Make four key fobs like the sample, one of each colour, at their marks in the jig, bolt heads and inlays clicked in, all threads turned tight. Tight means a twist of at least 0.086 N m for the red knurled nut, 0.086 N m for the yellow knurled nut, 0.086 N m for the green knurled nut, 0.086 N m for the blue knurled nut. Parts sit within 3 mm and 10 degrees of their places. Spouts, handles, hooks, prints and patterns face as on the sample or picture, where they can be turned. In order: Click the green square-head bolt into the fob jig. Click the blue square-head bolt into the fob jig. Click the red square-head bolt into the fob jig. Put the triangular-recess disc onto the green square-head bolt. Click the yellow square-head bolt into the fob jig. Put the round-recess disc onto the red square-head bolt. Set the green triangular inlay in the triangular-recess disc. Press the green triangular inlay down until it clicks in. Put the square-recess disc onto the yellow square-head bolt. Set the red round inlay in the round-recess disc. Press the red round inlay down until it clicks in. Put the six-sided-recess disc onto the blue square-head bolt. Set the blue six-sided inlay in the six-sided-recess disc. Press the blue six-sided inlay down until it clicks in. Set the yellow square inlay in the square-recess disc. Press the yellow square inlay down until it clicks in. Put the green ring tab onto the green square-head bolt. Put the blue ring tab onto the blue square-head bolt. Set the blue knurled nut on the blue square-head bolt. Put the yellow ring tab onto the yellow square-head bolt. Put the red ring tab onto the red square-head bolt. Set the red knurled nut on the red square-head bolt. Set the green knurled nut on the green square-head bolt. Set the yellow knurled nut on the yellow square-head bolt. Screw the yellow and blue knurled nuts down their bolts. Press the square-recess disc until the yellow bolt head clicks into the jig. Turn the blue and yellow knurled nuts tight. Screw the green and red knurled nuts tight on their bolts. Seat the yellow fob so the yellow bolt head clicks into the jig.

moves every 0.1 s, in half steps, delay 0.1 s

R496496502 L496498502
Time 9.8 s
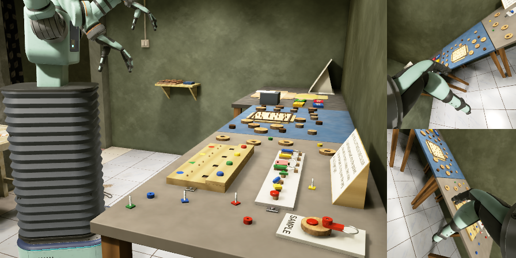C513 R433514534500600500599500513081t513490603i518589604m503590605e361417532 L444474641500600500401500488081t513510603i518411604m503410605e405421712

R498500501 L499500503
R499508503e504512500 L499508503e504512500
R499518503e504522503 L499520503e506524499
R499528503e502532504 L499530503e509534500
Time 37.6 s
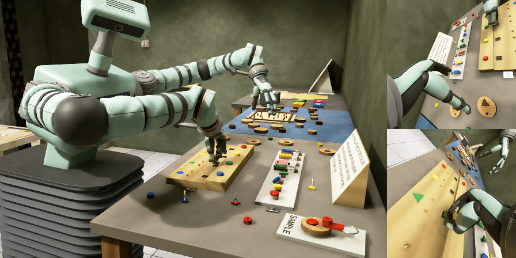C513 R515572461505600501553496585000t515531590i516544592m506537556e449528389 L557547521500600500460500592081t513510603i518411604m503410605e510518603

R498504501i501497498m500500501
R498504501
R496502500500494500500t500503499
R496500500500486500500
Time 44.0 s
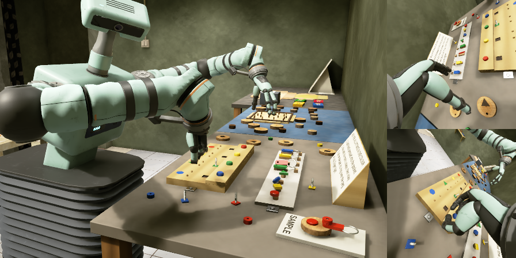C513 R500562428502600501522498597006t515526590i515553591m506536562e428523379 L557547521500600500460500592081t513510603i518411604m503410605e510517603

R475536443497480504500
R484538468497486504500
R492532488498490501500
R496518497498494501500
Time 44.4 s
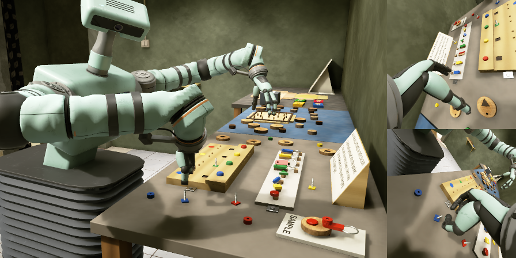C513 R495569415500600501508499600006t515526590i515553591m506536562e424526378 L557547521500600500460500592081t513510603i518411604m503410605e510518603

hold
hold
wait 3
R499496503
hold
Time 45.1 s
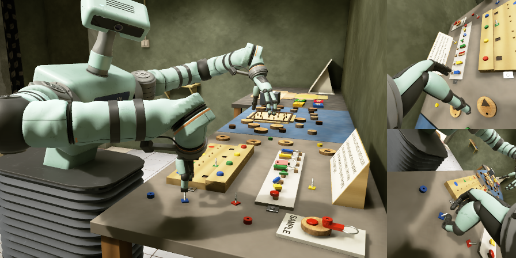C513 R495572415500600500505500600006t515526590i515553591m506536562e425527378 L557547521500600500460500592081t513510603i518411604m503410605e510517603

hold
hold
R498504501
R498512501
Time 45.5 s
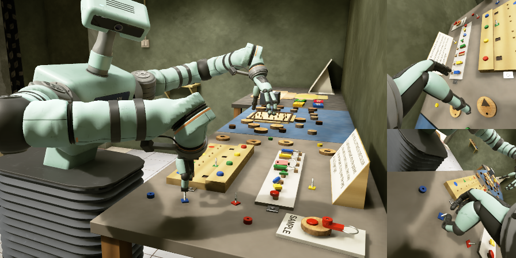C513 R495572415500600500505500600006t515526590i515553591m506536562e425527378 L557547521500600500460500592081t513510603i518411604m503410605e510517603

R498518501
R498522501501498497500
R497520499
R498512501
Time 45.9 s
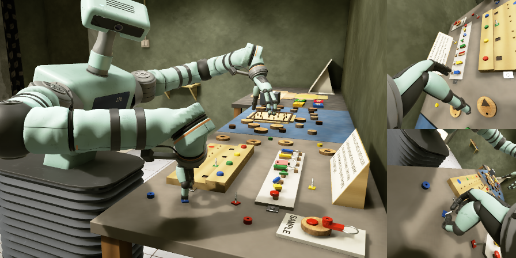C513 R495577415500600500504500600006t515526590i515553591m506536562e425529378 L557547521500600500460500592081t513510603i518411604m503410605e510517603

R498504501
hold
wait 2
Rt500504500i501495500
hold
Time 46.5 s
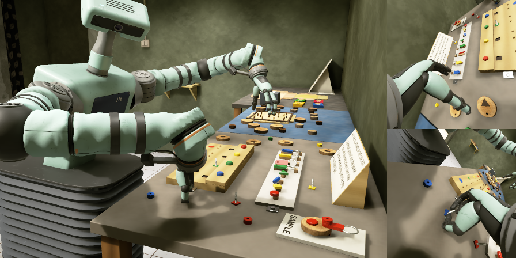C513 R495578415501600500504500600005t515527590i515552591m506536562e425530378 L557547521500600500460500592081t513510603i518411604m503410605e510517603

Rt500504500
Ri500495500
Rt500502500
Rt500503500i501495500
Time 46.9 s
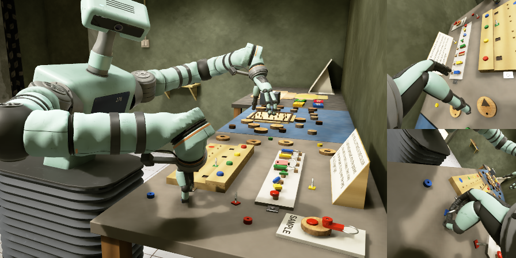C513 R495578415501600500504500600000t515530590i516546592m506536562e425530378 L557547521500600500460500592081t513510603i518411604m503410605e510517603

Rt500503500
Rt500500499i500499499
Rt500501498i500499498m500500498
Rt500503498i500497498m500500497
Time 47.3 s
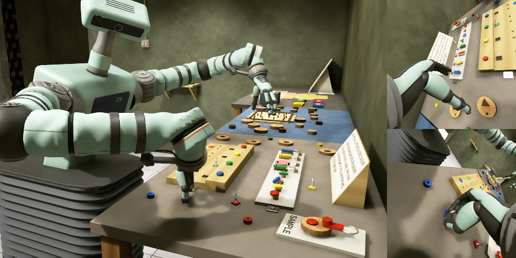C513 R495578415501600500504500600000t515531591i516545592m506536562e425530378 L557547521500600500460500592081t513510603i518411604m503410605e510517603

Ri500497499
Rm500500497
hold
hold
R500478504500506500500
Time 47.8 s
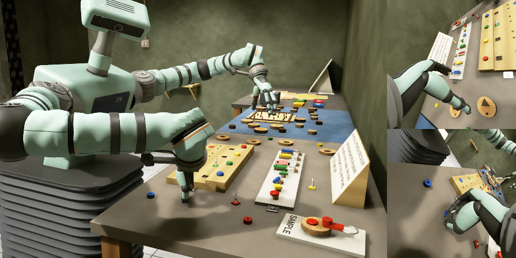C513 R495578415501600500504500600000t514531590i516544592m506536558e425530378 L557547521500600500460500592081t513510603i518411604m503410605e510517603

R503462510500512500500
R511458532500522500500e508478503
R523462556500536500500
R533474573500544500500
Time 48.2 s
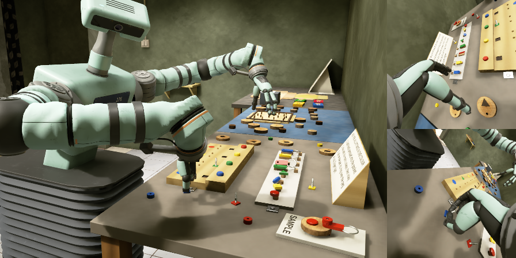C513 R496572418500600500514500599000t514531590i516544592m506536558e425527378 L557547521500600500460500592081t513510603i518411604m503410605e510518603

R537488582500546500500
R534498579502544499500
R529504568502538499500
R519510549502530499500
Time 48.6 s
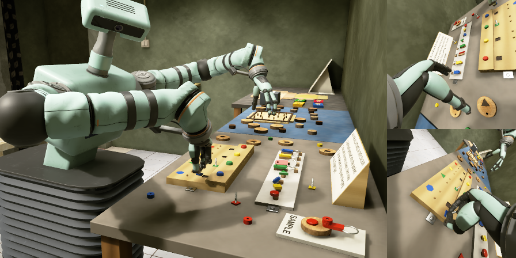C513 R505570436499600500549501587000t514531590i516544592m506536558e432525380 L557547521500600500460500592081t513510603i518411604m503410605e510518603

R510514531501520497500
R504510513501510497500
hold
hold
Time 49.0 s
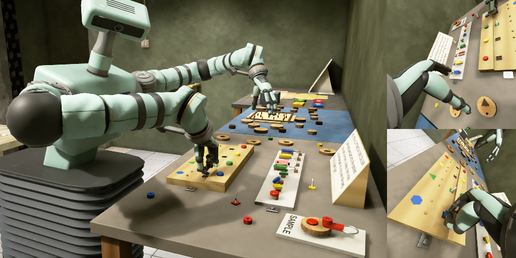C513 R507572442500600500559500581000t514531590i516544592m506536558e434526381 L557547521500600500460500592081t513510603i518411604m503410605e510518603

hold
R497498499500494500500t501504499i501496498m500501499
R496500500498490501500m500500498
R498502501m500500497
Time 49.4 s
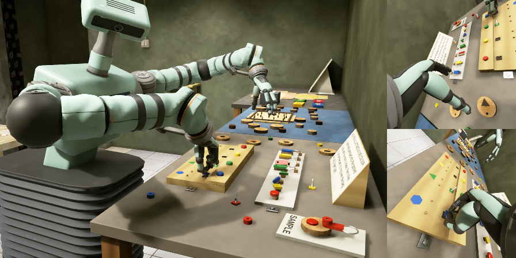C513 R507572441500600500557500582000t515532590i516544592m506537557e435526381 L557547521500600500460500592081t513510603i518411604m503410605e510518603

R498502501500498500500t501504498i501495497
R497502499m500500498
R497502499500498500500m500501498
R496502502500492500500
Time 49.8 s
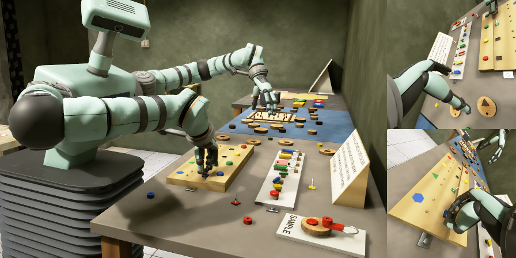C513 R507573441500600500556500583000t515532590i516544592m506537555e435527381 L557547521500600500460500592081t513510603i518411604m503410605e510518603

R496500502500488500500
R499498503500506500500
R499498503499522498500
R500498500499504498500e504494503
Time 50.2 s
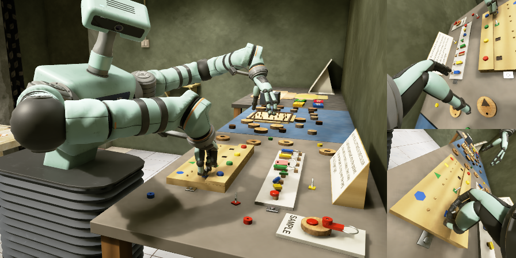C513 R507574442500600500556500583000t515531590i517544592m506538553e435527381 L557547521500600500460500592081t513510603i518411604m503410605e510518603

R502498499500482500500
R499498498500498500500
R496498497500518500500
R497498499500502500500
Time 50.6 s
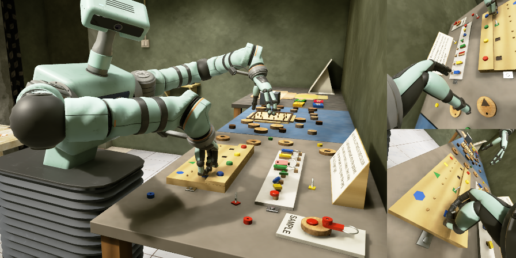C513 R507574441500600500556500583000t515531590i517544591m506538553e434526381 L557547521500600500460500592081t513510603i518411604m503410605e510517603

R496498500500480500500
R496500502500488500500
R498502501500508500500
R498506501
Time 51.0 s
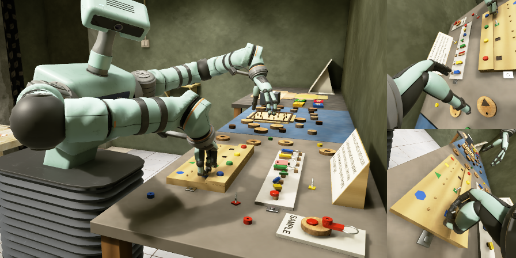C513 R507574441500600500552500586000t515531590i517544591m506538553e435527381 L557547521500600500460500592081t513510603i518411604m503410605e510517603

R498512501500504500500
R498514501
R500518500
R499522498
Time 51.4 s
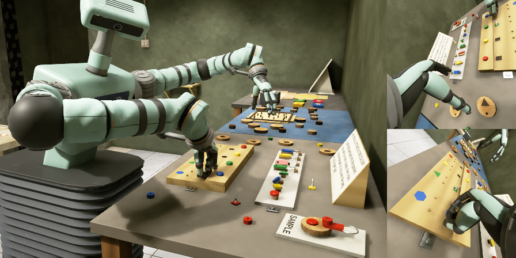C513 R507576442500600500556500583000t515531590i517543591m506538553e435527381 L557546521500600500460500592081t513510603i518411604m503410605e510517603

R499526498
R499528498
R499530498
hold
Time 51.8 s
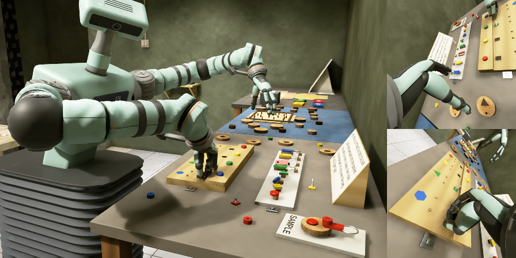C513 R507576442501600500556500583000t515530589i517543589m506538553e435528381 L557546522500600500460500592081t513510603i518411604m503410605e511518603

hold
R497520499
R497512499
R497502499
R497494499
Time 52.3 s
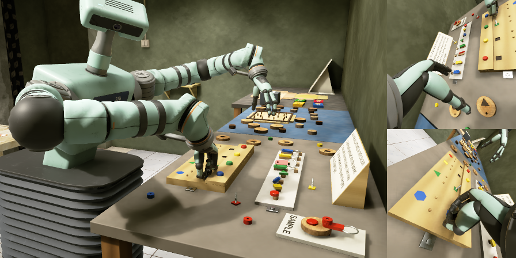C513 R507576442500600500556500583000t515529589i517543589m506538553e435528381 L557547521499600500460500592081t513510603i518411604m503410605e511518603

R497494499
hold
hold
hold
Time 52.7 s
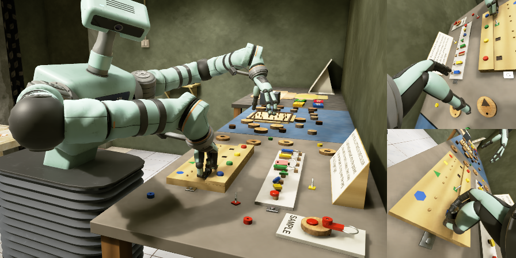C513 R507575442500600500555500583000t515531590i517544591m506538553e435527381 L557547521500600500460500592081t513510603i518411604m503410605e510517603

Rt500504498i500496498
Rt500501499i500499499
R500496500t500499500i500501500
Rt500498500
Rt500498500i500502500
R498498501t500497500i500503500
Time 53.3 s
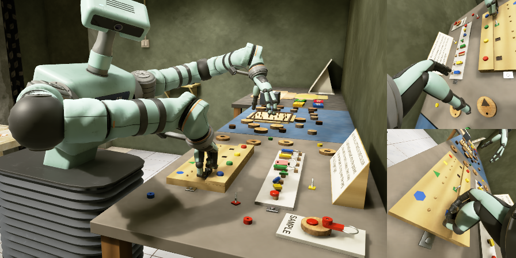C513 R507575441500600500555500583000t515529590i516545591m506538553e435527381 L557546521500600500460500592081t513510603i518411604m503410605e510517603

Rt500495500i500507500m500500501
Rt499496500i499507500m500499505
Rt500499500m500499506
Rt500501500m499499506
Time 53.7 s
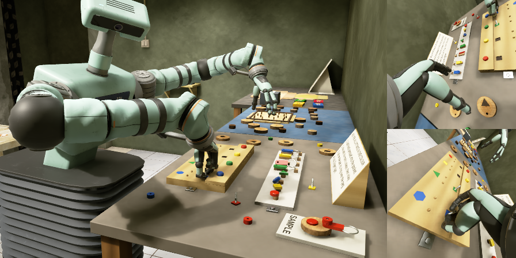C513 R507575441500600500555500583007t515525590i516551591m506537556e435527381 L557547521500600500460500592081t513510603i518411604m503410605e510517603

Rm499500504
R498490501m500500503
R498480501
R497472499t499500500m500500501
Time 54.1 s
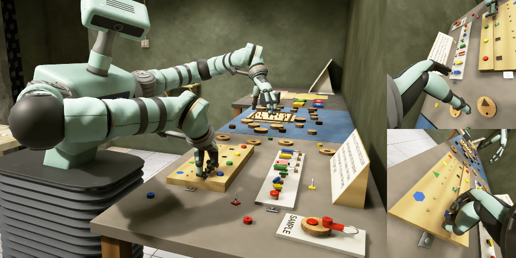C513 R507573442500600500555500583006t515526590i515553591m505536562e435526381 L557547521500600500460500592081t513510603i518411604m503410605e510517603

R497470499
R498474501
R498480501
hold
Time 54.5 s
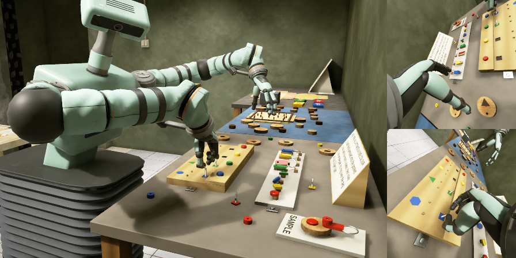C513 R507568441500600500555500583006t514526590i515553591m505536562e435524381 L557547521500600500460500592081t513510603i518411604m503410605e510517603

hold
hold
hold
Li501500500
Lm501500500
Li502500500m502500500
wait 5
R503480492500502500500 L491496513500496500500t500495501i500508501m500506500
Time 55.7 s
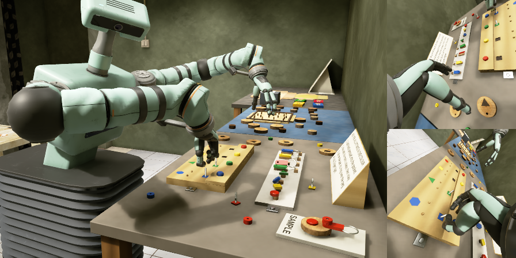C513 R507568441500600500555500583006t514526590i515553591m505536562e435524381 L557547521500600500460500592081t513510603i520411604m505411605e510517603

R507464479500506500500 L484498530500490500500t500489501i500513501m500511500
R520466455499514498500 L478514537500478500500t500492501i500506501m500512500
R533478431500522500500 L480536536500464500500t500495500i500504500m500505500
R541490411500526500500 L487556524500456500500t500498500i500500499m501500500
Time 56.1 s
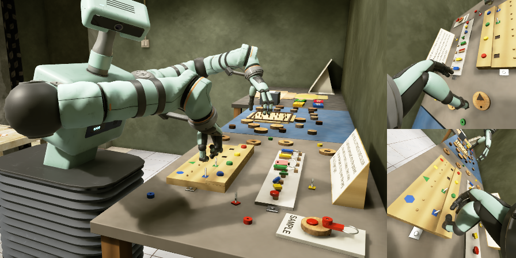C513 R510563436500600500560500580006t514526590i515553591m505536562e434522381 L555548527500600500452500588068t513502605i520421606m505420605e506516609

R545504405500526500500e503502501 L493568512500454500500t500489501i500506500m500504500
R540522416497524499500 L495566504500456500500t500498500i500501500m500502500
R531534436497522499500 L496558502500462500500t500489500i500506500m500506499
R517538463499516498500 L496544502500472500500t500502499i500499500m499500500
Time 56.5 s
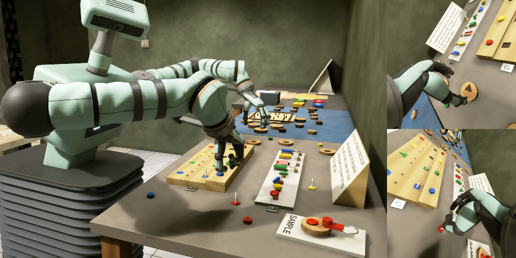C513 R519564417499600500574500567006t514526590i515553591m505536562e433522381 L553562530500600500426500567058t513495605i520425605m506424605e502517613

R506532486499510498500 L496528502502480499500i500499500m500499500
R498518496497506499500 L498512501
L497502499500496500500
hold
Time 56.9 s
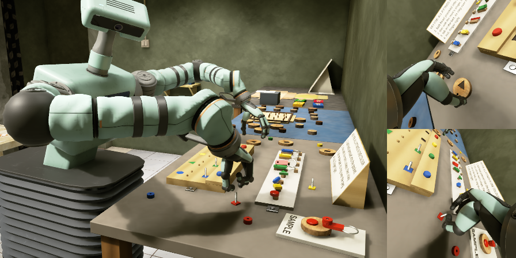C513 R522571412500600499580501561006t514526590i515553591m505536562e433525381 L553570530500600500416500554059t513496604i520424605m505424605e504519612

R498498501 L498496501
hold
hold
R498504501
R498512501502500499500
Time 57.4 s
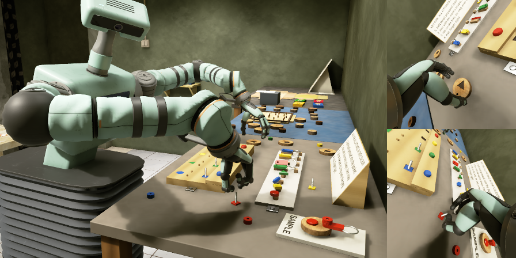C513 R522572412500600499580501560006t514526590i515553591m505536562e433525381 L553570530500600500416500554060t513497604i520424605m505424605e504519612

R498518501
R497520499
R497518499
R498512501
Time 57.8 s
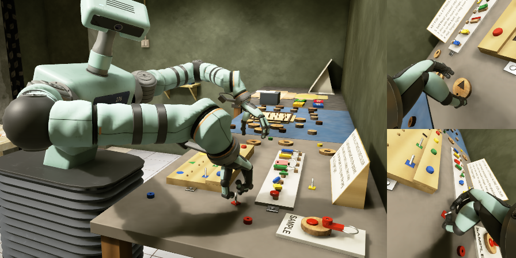C513 R522576412500600500580500560006t514526590i515553591m505536562e433528380 L553570530500600500416500554060t513497604i520424605m505424605e504519612

hold
hold
hold
Rt500504500i500495500
hold
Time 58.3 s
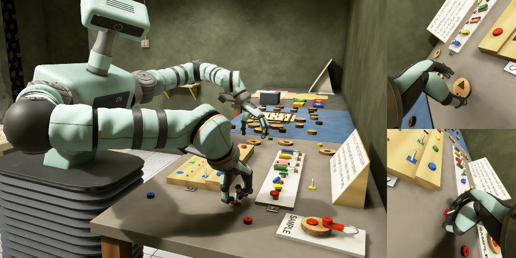C513 R522578412500600500580500560005t514527590i515552591m505536562e433528381 L553570530500600500416500554060t513497604i520424605m505424605e504519612

Ri500495500
Rt500503500i500495500
Ri500495500
Rt500503500i500495500
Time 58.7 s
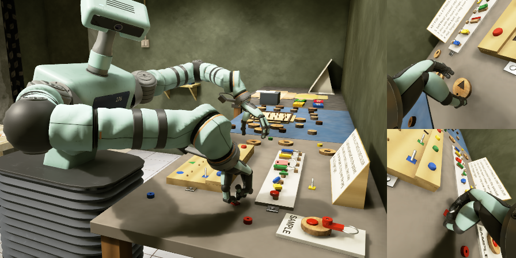C513 R522578412500600500580500560000t514530590i515546592m505536562e433528381 L553570530500600500416500554060t513497604i520424605m505424605e504519612

Rt500499500i500499500
Rt501501498i501498498m500500499
Rm500500498
Rt501503499i501497499m500500497
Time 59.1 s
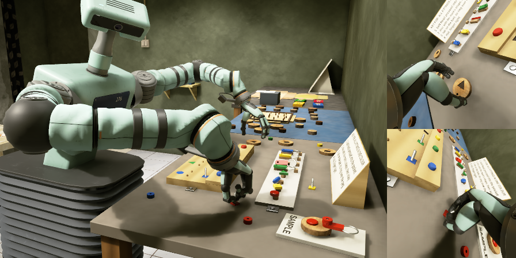C513 R522578412500600500580500560000t515531590i516545591m505536561e433528381 L553570530500600500416500554060t513497604i520424605m505424605e504519612

Rt500503500
Rm500500498
Ri500498499
R498486501m500500499
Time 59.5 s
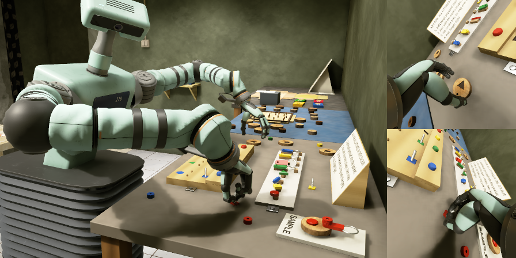C513 R522578412500600500580500560000t515531590i517544592m505536559e433528381 L553570530500600500416500554060t513497604i520424605m505424605e504519612

R499466503500498500500
R500448518499494498500
R500440542501488497500
R504446569502484499500
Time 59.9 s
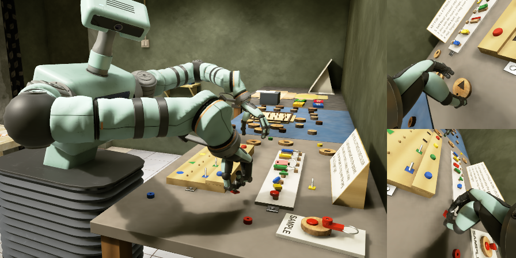C513 R522570414501600500578500563000t515531590i516544592m505536558e434526381 L553570530500600500416500554060t513497604i520424605m505424605e504519612

R510466593502482499500e546486522
R509484607502482499500
R508492609502482499500
R508496609502482499500
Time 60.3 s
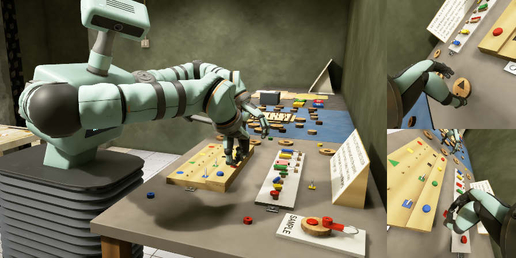C513 R524564435501600501568499573000t515531590i516544592m505536558e442523385 L553570530500600500416500554060t513497604i520424605m505424605e504519612

R508498607501482497500
R508496607501482497500
R508496609502482499500
R510496608502482499500
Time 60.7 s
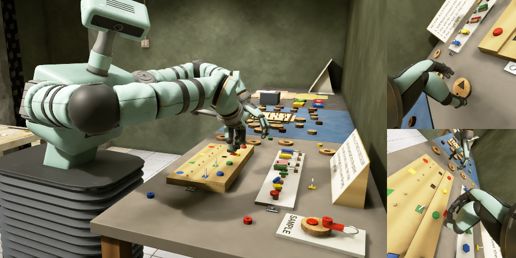C513 R527564459502600501558498582000t515531590i516544592m505536558e454523393 L553570530500600500416500554060t513497604i520424605m505424605e504519612

R509498607504482498500e559504562
R508498607504482498500
R508500607501482497500
R506508599501482497500
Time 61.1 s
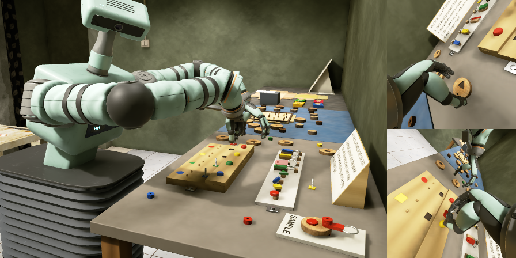C513 R530564486502600503544497590000t515531590i516544592m505536558e470524411 L553570530500600500416500554060t513497604i520424605m505424605e504519612

R505518584504484498500
R505526560504488498500
R501530530501492497500
R498524510501494497500
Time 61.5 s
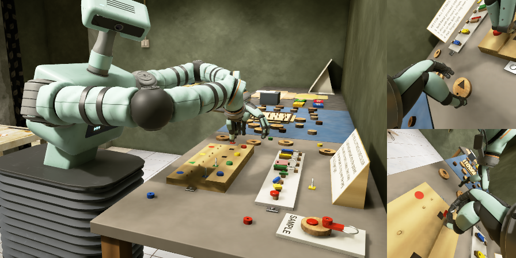C513 R531569500502600504535496593000t515531590i516544592m505536558e476528420 L553570531500600500416500554060t513497604i520424605m505424605e504519612

R496510502
hold
hold
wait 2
R496496497
